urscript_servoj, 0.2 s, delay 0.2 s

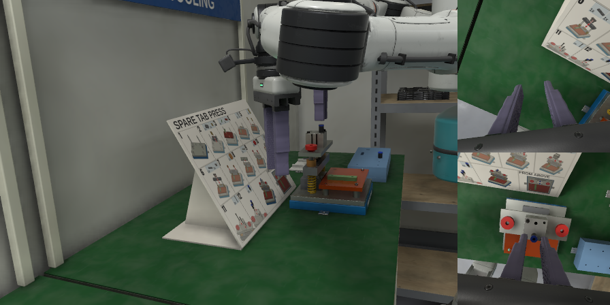R joints 110 19 -95 96 -71 89 64, 420 -32 226, 0 1 -100, 21 -98 -1, 24. L joints 92 71 -80 124 97 -99 -78, 360 300 178, 0 0 -100, 75 -67 0, 39. Torso joints 335. Base. Camera -11 934 370, 59 -78 -22, -80 -60 -6
servoj([1.9273, 0.3244, -1.6667, 1.6793, -1.2311, 1.5503, 1.1207]) # right
rq_move(208) # right
servoj([1.5971, 1.2368, -1.3944, 2.1675, 1.6941, -1.7310, -1.3573]) # left
rq_move(178) # left
set_torso([0.335])
set_base([0.000, 0.000, 0.0000])

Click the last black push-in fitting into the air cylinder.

servoj([1.9358, 0.3139, -1.6637, 1.6641, -1.2205, 1.5685, 1.1171]) # right
servoj([1.5973, 1.2362, -1.3943, 2.1679, 1.6942, -1.7313, -1.3565]) # left
set_base([0.000, 0.000, -0.0002])
